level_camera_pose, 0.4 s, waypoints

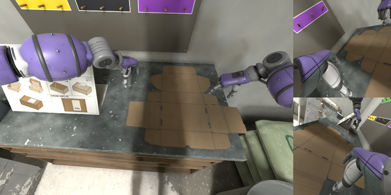R 348 501 381, -5 100 1, -97 -5 23, 49, tips 15 3 126, 15 91 127, 6 43 74, -10 40 65. L -66 438 422, 2 100 1, -53 2 -85, 57, tips 15 3 125, 15 -94 126, 6 -44 74, -10 -40 66. Base. Head -2 54. Camera 558, 0 81 58, 100 0 0
R587625345495600501403495523049t500500500i500500500m500500500r500500500 L484609356502600501447502415057t500500500i500500500m500500500r500500500 B500500500 E500500

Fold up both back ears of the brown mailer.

R587627346495600501403495523048t500501498i500497496m500500501r500500501 L491616355503600501425503434047t500493498i500505497
